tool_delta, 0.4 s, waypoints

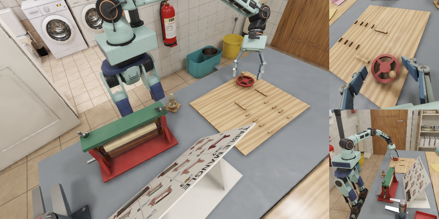R 350 532 650, -22 74 -64, -95 0 32, 98. Base. Camera 1407, -8 75 66, 99 11 0

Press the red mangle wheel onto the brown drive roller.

R489500518500500500500 B500500500
